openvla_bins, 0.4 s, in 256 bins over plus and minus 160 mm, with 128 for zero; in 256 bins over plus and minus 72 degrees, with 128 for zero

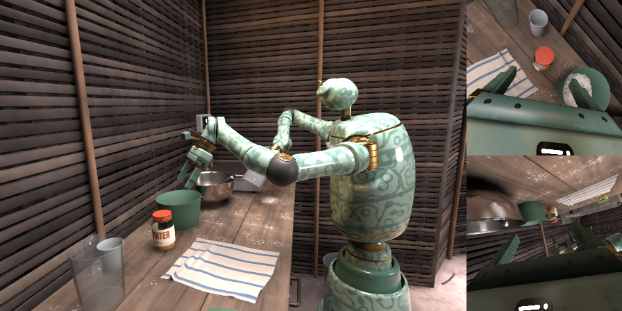R 102 58 1209, -66 58 -47, 64 12 -76, 106. L -163 86 905, -50 86 -7, -39 -15 91, 106. Camera 463, -4 -98 -18

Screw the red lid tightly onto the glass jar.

done
